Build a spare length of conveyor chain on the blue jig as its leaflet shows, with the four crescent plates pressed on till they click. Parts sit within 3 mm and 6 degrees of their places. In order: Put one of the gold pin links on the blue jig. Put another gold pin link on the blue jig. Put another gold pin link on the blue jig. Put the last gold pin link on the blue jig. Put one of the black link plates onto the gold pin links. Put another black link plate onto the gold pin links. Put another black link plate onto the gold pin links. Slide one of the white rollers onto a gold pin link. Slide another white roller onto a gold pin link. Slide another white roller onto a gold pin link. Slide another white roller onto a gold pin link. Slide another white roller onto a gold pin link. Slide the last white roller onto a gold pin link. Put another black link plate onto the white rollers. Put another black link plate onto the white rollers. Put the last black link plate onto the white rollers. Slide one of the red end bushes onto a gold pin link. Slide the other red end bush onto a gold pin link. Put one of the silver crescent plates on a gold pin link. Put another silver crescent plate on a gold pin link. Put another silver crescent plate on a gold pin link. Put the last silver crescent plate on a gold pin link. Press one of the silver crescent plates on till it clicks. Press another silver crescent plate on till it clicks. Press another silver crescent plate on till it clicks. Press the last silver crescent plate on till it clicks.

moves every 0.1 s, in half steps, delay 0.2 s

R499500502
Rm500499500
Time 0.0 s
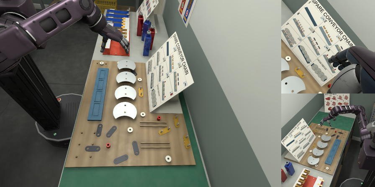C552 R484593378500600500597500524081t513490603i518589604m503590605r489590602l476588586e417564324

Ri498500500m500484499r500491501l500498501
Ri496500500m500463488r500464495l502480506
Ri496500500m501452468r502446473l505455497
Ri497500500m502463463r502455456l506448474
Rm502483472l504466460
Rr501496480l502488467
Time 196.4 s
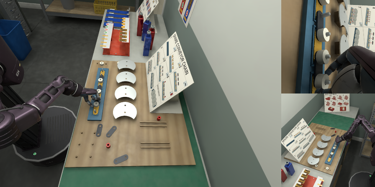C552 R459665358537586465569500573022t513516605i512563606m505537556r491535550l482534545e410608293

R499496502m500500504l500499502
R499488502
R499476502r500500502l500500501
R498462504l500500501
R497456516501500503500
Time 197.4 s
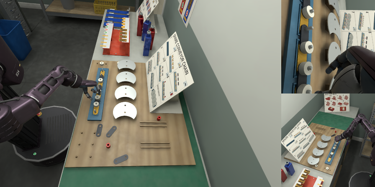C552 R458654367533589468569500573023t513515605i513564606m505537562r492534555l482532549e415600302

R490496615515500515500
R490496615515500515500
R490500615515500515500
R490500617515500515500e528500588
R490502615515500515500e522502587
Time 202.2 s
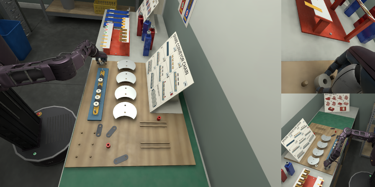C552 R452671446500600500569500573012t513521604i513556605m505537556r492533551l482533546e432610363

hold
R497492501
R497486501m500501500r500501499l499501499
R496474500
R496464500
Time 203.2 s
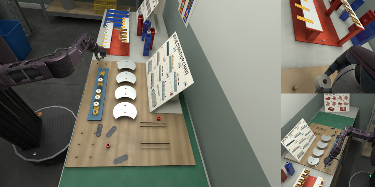C552 R452656443500600500569500573013t513521604i512555605m505538554r492535549l481535544e431603360

R507470412e499476410
R510482394e496488396
R511492387e490498389
R511498385e484504389
R511502385e477510390
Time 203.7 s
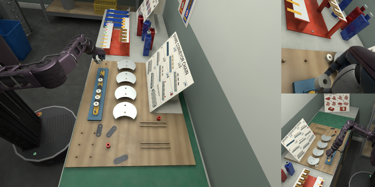C552 R455651419501600500569499573013t513521604i512555605m505538554r492535549l481535544e430599337

R510506394e472512401
R508512404
R505518422
R503524441
R504526465
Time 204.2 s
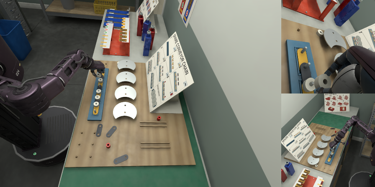C552 R457653395500600500569499573013t513521604i512555605m505538554r492535549l481535544e423602313

R503522484
R500514496
hold
hold
R497498501
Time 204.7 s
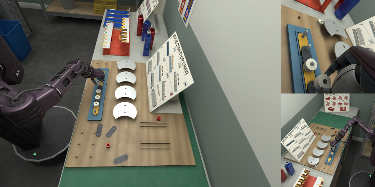C552 R458657390500600500569500573013t513521604i512555605m505538554r492535549l481535544e422605309

hold
R499502502
R499504502
R499508502501500498500
R499510502
R499514502
R499516502
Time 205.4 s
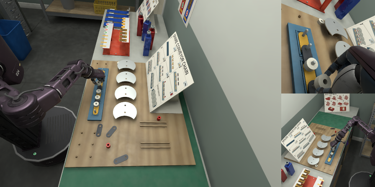C552 R458659390501600500569499573013t513521604i512555605m505538554r492535549l481535544e422606309

R499520502
R497520501
R497516501
R497512501
R497508501
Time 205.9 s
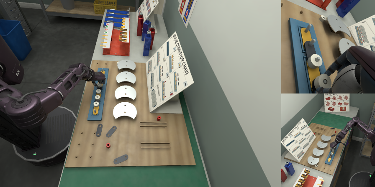C552 R458664390501600500569499573013t512521604i512556605m505538554r492535549l481535544e423609309

hold
hold
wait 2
Ri501493499
Rt500503500i500497500
Rt500499500i500501500
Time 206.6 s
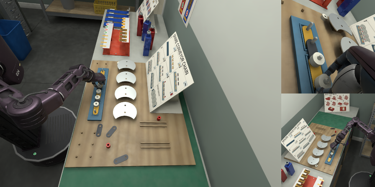C552 R458665390501600500569499573013t512521604i512556606m505538554r492535549l481535544e423609309

Rt500497500i500502499
Rt500495500i500504500
Rt500493500i500507500m500500502r500500502l500500501
Rt500496500m500500505l501498503
Ri500503500r500498503
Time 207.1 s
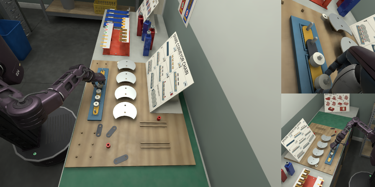C552 R458665390501600500569499573022t512515604i512562606m505538555r492535550l481535544e423609309

Rm500500505r500498503l500499502
Rm500499504r500498503l500500501
R499498502r500500502l500500501
R499492502l500500501
R499484502r500500501l500500501
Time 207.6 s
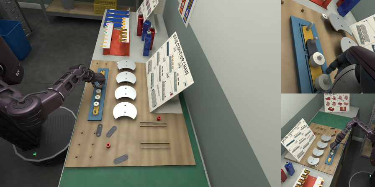C552 R458665390501600500569499573023t512515604i512564606m505537562r492533554l482533547e423609309

R499472502r500500501l500500501
R498462504r500501502l501500502e496476500
R503456519499498497500
R511456541498496495500l500500501
R520464571494492493500l500500501
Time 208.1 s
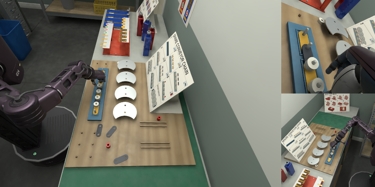C552 R459656393502600500568499573023t512515604i512564606m505536562r492534556l482533549e422605310

R527476592492488492500
R529486606491486490500
R531496611492486488500e527490611
R531502611493486486500e521498615
R531502611493486486500e512502616
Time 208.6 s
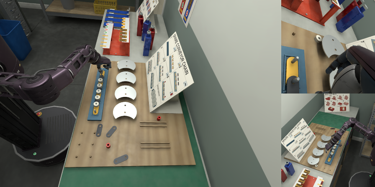C552 R466652414509599494560499580023t512515604i512564606m505536562r492534556l482533550e430601334

R530506608492486488500
R529508606492486488500
R528512594494488489500
R524514582496492490500
R518516564497494492500
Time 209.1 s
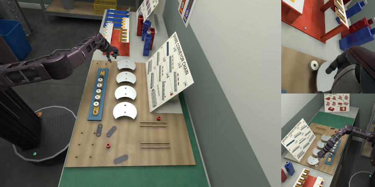C552 R475654441519598489550500586023t512515604i512564606m505536562r492534556l482533550e431604363

R515514547
R508510527500498496500
hold
hold
hold
